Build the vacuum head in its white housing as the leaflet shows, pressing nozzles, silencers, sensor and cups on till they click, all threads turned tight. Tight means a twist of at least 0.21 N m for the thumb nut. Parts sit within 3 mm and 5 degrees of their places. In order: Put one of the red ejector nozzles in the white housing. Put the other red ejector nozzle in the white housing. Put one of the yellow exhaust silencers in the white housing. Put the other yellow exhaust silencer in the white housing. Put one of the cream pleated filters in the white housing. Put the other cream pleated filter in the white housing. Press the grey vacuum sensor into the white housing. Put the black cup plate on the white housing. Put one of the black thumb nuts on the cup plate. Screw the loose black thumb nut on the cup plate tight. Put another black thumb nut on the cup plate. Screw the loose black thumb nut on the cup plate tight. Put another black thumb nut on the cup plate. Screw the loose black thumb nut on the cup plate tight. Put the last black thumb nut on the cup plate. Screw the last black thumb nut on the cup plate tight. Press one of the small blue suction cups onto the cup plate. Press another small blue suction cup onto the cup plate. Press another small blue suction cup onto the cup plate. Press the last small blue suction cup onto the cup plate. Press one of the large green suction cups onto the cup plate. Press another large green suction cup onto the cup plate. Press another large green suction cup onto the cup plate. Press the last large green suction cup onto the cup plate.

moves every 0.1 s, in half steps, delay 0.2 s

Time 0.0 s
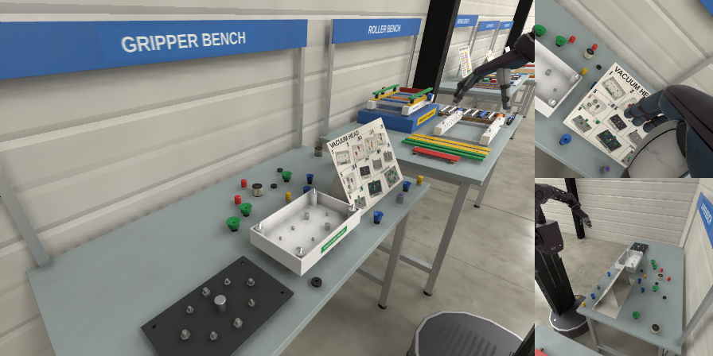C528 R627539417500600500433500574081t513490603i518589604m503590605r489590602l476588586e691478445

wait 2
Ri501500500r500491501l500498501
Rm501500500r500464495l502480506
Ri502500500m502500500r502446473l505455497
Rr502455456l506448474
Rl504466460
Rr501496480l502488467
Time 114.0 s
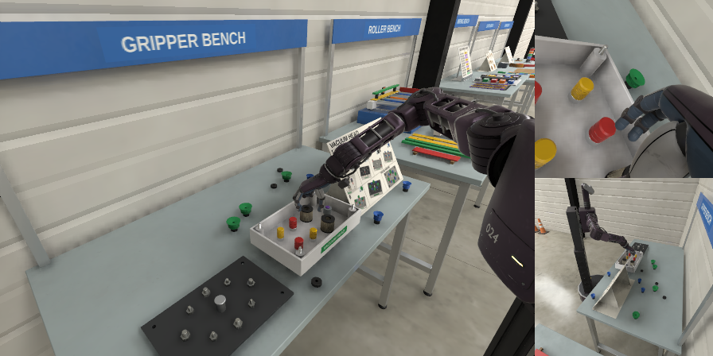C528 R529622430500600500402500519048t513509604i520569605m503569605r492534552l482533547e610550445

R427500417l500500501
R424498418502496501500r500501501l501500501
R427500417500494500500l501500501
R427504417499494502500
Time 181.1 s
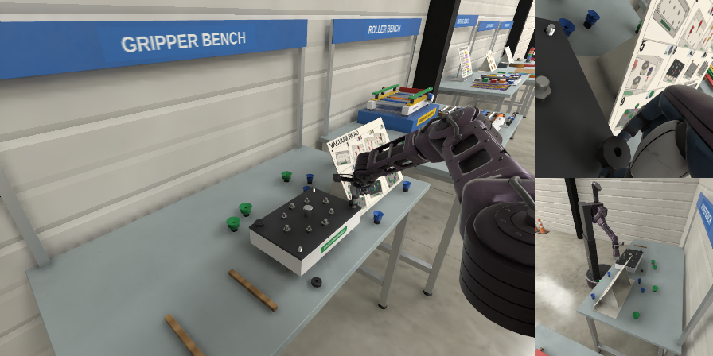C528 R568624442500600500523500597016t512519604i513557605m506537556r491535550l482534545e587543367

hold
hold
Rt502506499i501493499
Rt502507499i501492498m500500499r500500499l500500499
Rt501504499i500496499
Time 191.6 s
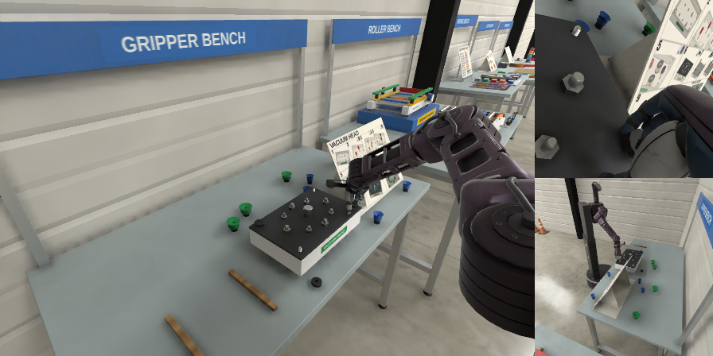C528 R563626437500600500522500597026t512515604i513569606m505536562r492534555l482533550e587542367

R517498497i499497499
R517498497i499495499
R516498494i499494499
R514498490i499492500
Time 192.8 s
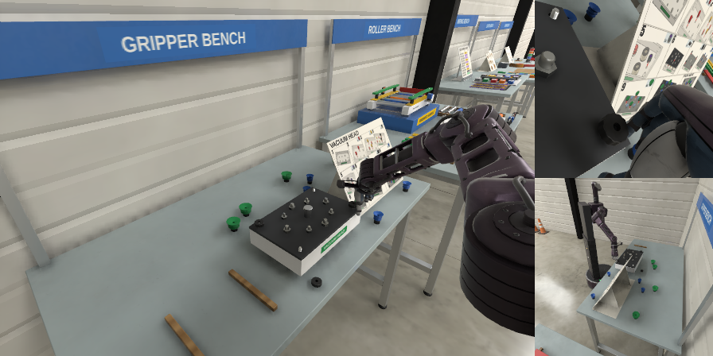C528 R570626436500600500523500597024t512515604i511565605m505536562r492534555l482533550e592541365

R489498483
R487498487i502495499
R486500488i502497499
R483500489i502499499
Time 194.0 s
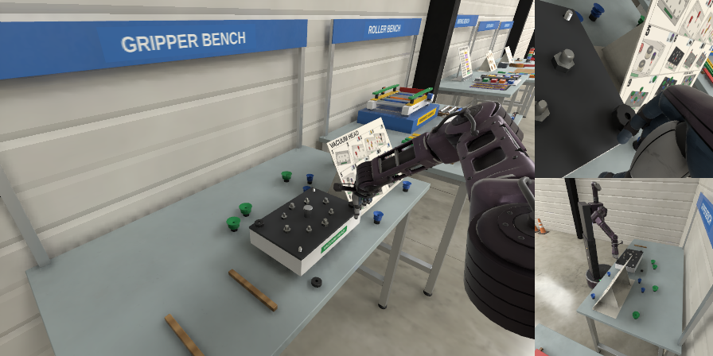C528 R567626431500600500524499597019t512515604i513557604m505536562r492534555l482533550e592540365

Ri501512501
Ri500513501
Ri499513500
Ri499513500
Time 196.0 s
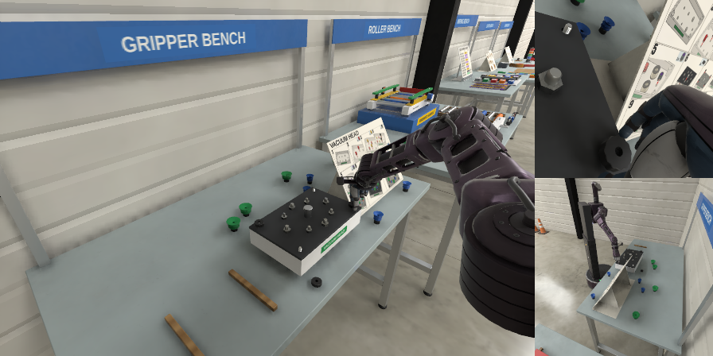C528 R568626442500600499512501599023t512515604i513564605m505536563r492534555l482533550e587542367

hold
R499498494
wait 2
R498500496
hold
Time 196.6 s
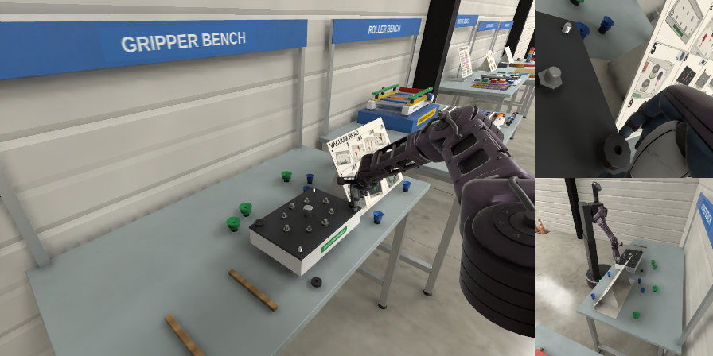C528 R568626441500600500512500599023t512515604i513564605m505536563r492534555l482533550e588542367

hold
R497498498t501504500i500496500
R497498498500502500500
R497498498i500496500
R497496498500504500500t500503500i500496500
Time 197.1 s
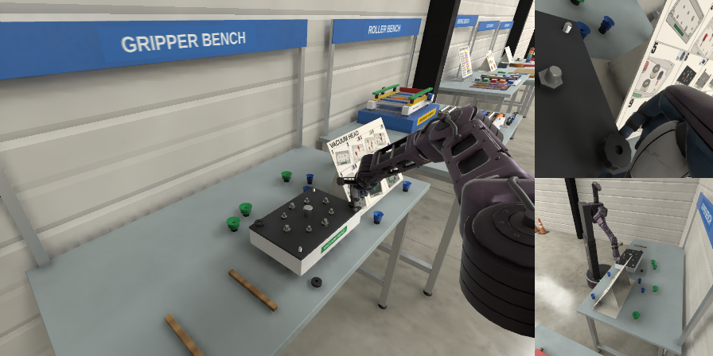C528 R568626441500600500512500599022t512515604i513564605m505536563r492534555l482533550e587542367

Rt500503500i500496500
R497498498500502500500t500503500i500496500
R498498496500502500500
R498498496500504500500t501514497i502486496m500500498r500500499l501500499
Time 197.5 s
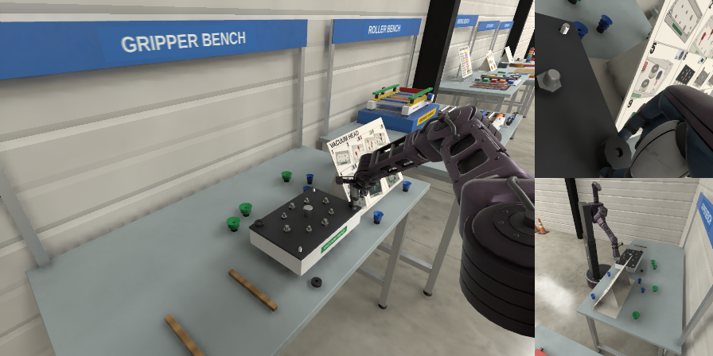C528 R568625442500600499514501599016t513519604i513559605m505536563r492534555l482533550e587542367

Rt502524492i503477491m500500497r500500497l501500498
R498500496500504500500t503526490i504474489
R498498496500512500500t502527490i504474489m500500497l501500498
R498498496500520500500i505474490m500500497r500500498l501500498
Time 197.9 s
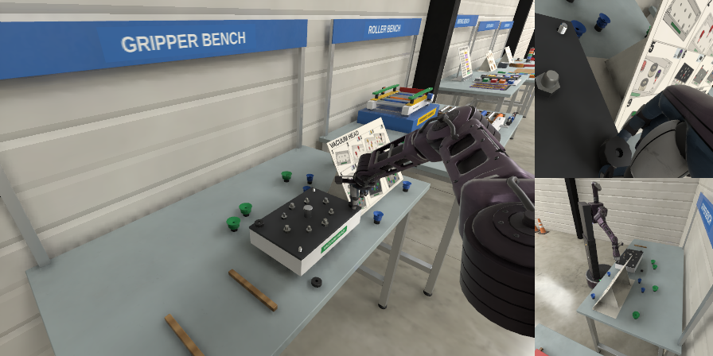C528 R568626442499600499516501599014t513521604i513557605m505536561r492534554l482533549e587542367

R498498496501526498500r500500498
R497498498501526498500m500500497r500500498l500500498
R499498497500526500500
R501498496500526500500t506526490m500500497r500500498l500500498
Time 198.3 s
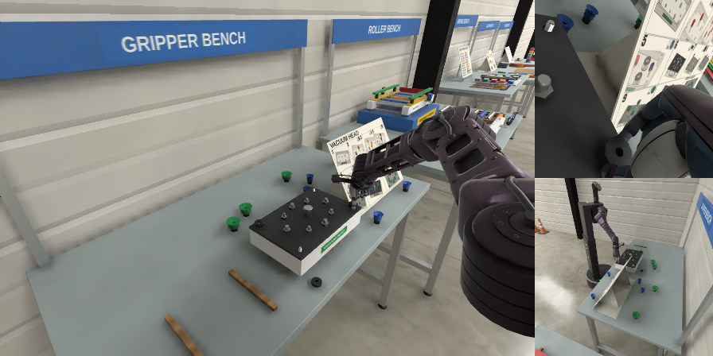C528 R568626442499600499528501596012t512522604i512557605m505536557r492533551l483533546e584542368

R501498496500526500500
R499498497500526500500
R498498496500526500500m500501499r500501499l500501499e485514504
R498498496501526498500
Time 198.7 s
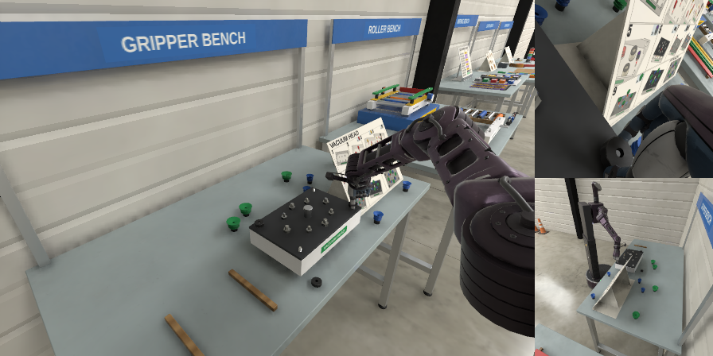C528 R568626442499600499546501589012t509522604i512556605m505536554r492533549l482533544e581542369

R498498496500520500500
R499498494500514500500t510526490i504476490m500501499r500501499l500501499
R499498494500510500500
R498498496500508500500
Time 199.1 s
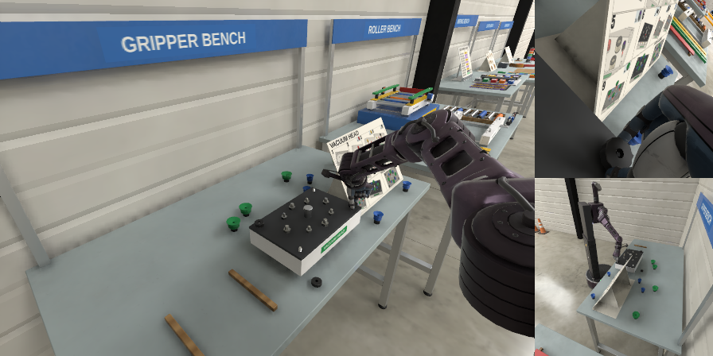C528 R568626442499600499560501580012t507522604i512556605m505537553r492534548l482534544e578544370

R493498500500508500500t509526490i497475489r499501499l500501500
R493498500500510500500
R493498500500514500500t510526490
R497498498500520500500t512526490
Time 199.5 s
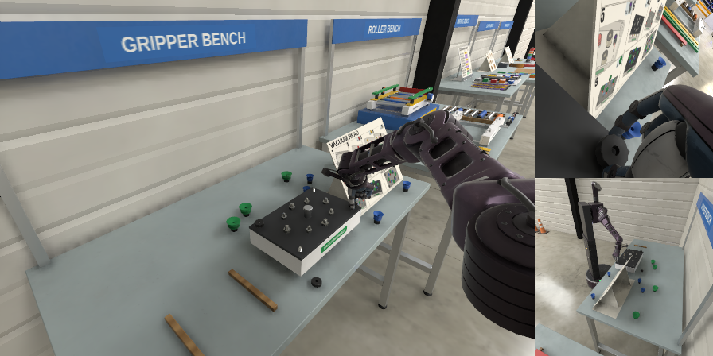C528 R568626441499600499565501576012t510522604i521555605m505538553r492535548l482535543e577545371

R498498496500526500500t514527490i501476490r500501500
R497498498500526500500
R497498498500520500500t514527489
R498498496501514498500
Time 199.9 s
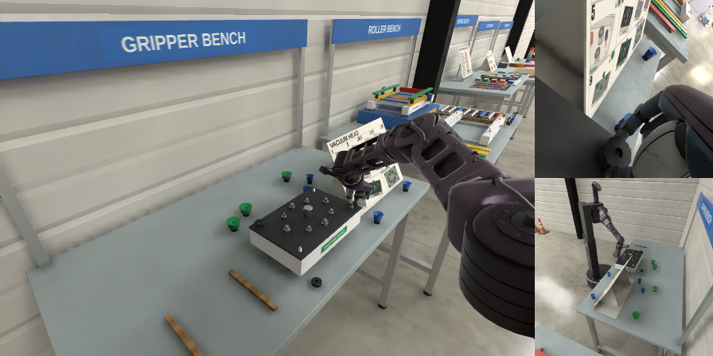C528 R568626442499600499575501566012t508522604i516555605m505538553r491536547l482535543e573546371

R498498496501510498500t515527489
R498498496500510500500
R498498496500510500500
R498498496500510500500t515527489
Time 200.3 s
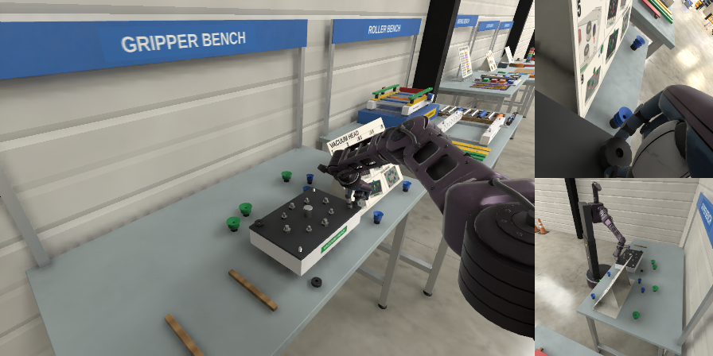C528 R568626442499600500582501557012t509522604i515555605m505538553r491536547l482535543e570548372

R498498496500510500500
R498498496500510500500
R498498496500510500500
R498498496500498500500t515528488
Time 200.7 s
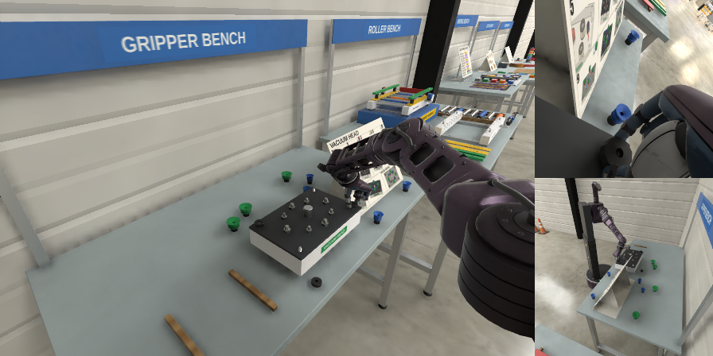C528 R568626442499600499585501552013t511522604i515556605m505538553r491536547l482535543e568549372

R498498496500496500500
hold
hold
hold
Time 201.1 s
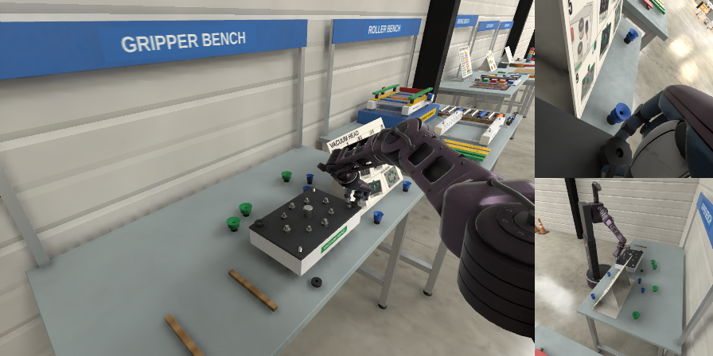C528 R568626442499600499585501553013t513522604i515556605m505538553r491536547l482535543e568548372

R498496496501502498500t511523492i501479492
Rt505509498i500492498
R498494496501502498500t500499500i500501500
R499492494t500497500i500503500
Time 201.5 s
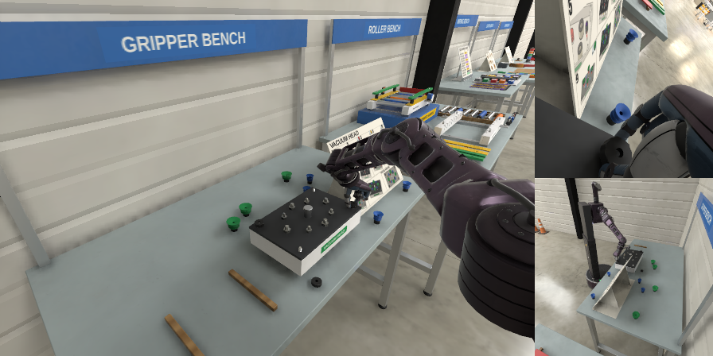C528 R568626442500600500585501552013t513521604i515556605m505538553r491536547l482535543e568548372

R498476489500500500500t501495500i501504500
R494458479500498500500t501486500i500514500m500499504r500500502l500500502
R482456454500496500500t500489500i498515500m500500505r500498505l500498504
R470466430500496500500t499493500i497508500m500500505r500499503l501497504
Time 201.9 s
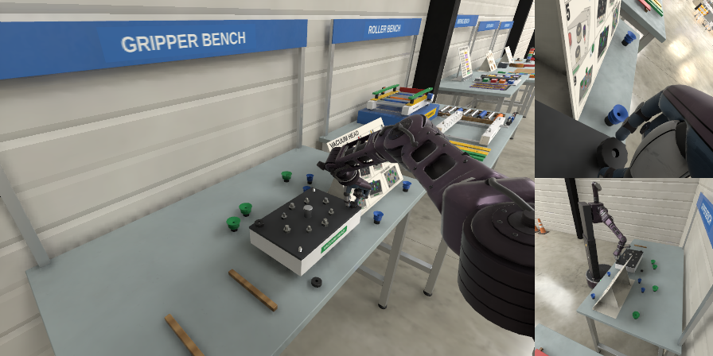C528 R567623441500600500585500552019t513517604i515560605m505538553r491536547l482535543e570547372

R460486413500496500500m500500505r500498505l501498504
R455506405500494500500m500499504r500499504l500500502e504458493
R453522401498494499500m500499504l500500502e487468498
R453530401498494499500e474478502
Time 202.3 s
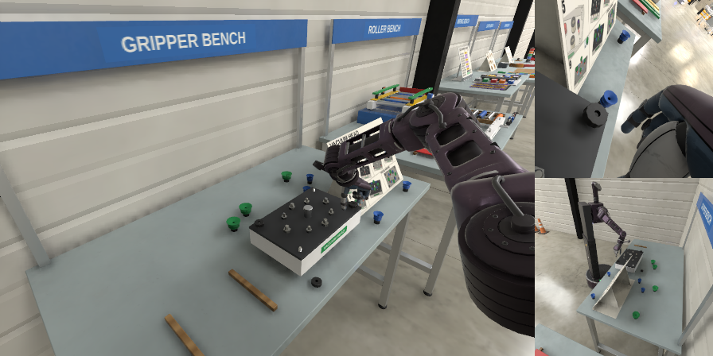C528 R561617427500600501583500555034t513508604i513571605m505537559r491534553l482533548e578537370

R454534404r500500501e468488505
R451536407497496501500l501500501e464502507
R444540412497494501500e453510509
R442542418497492501500e445522511
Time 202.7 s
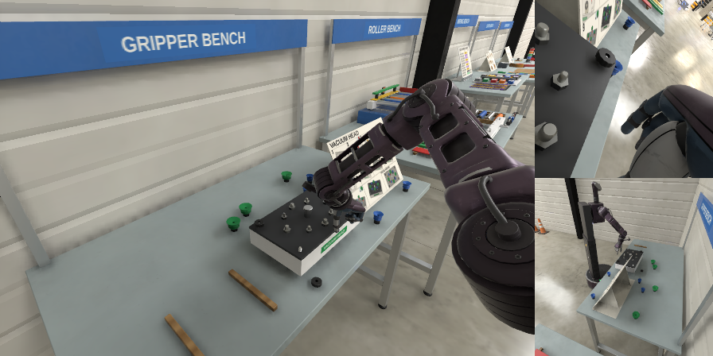C528 R552623408500600501581499558033t513508604i513570605m505537562r491534555l482533549e574531370

R437544425500492500500e437530511
R436546431500492500500
R441540448500492500500
R450530467500494500500
